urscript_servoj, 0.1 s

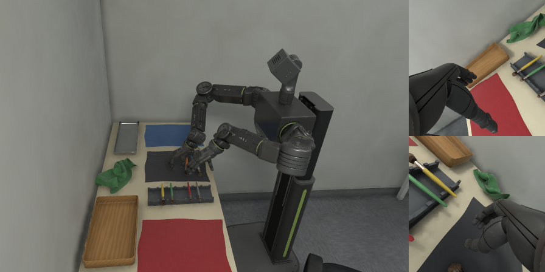R joints 84 39 -115 111 34 -63 99, 514 -127 74, 0 3 -100, 100 -7 0, 29, tips 12 19 105, 18 60 106, 3 60 106, -10 60 102, -24 61 91. L joints 126 55 -120 130 68 -67 80, 470 180 289, 0 0 -100, -100 0 0, 81, tips 13 10 103, 18 -89 104, 3 -90 105, -11 -90 102, -24 -88 86. Torso joints 738. Base. Camera 730 1151 1069, -22 -82 -52, -97 22 7
servoj([1.4721, 0.6833, -2.0072, 1.9296, 0.5864, -1.1024, 1.7235]) # right
rq_move(165) # right
set_thumb([0.012, 0.019, 0.105]) # right
set_index([0.018, 0.060, 0.106]) # right
set_middle([0.003, 0.060, 0.106]) # right
set_ring([-0.010, 0.060, 0.102]) # right
set_little([-0.024, 0.061, 0.091]) # right
servoj([2.1955, 0.9632, -2.0957, 2.2749, 1.1892, -1.1761, 1.3923]) # left
rq_move(0) # left
set_thumb([0.013, 0.010, 0.103]) # left
set_index([0.018, -0.089, 0.104]) # left
set_middle([0.003, -0.090, 0.105]) # left
set_ring([-0.011, -0.090, 0.102]) # left
set_little([-0.024, -0.088, 0.086]) # left
set_torso([0.738])
set_base([0.000, 0.000, 0.0000])

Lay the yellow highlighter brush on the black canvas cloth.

servoj([1.4633, 0.5102, -1.9602, 1.7623, 0.6591, -1.1173, 1.6994]) # right
rq_move(163) # right
set_little([-0.023, 0.062, 0.091]) # right
servoj([2.1943, 0.9646, -2.0965, 2.2756, 1.1870, -1.1746, 1.3928]) # left
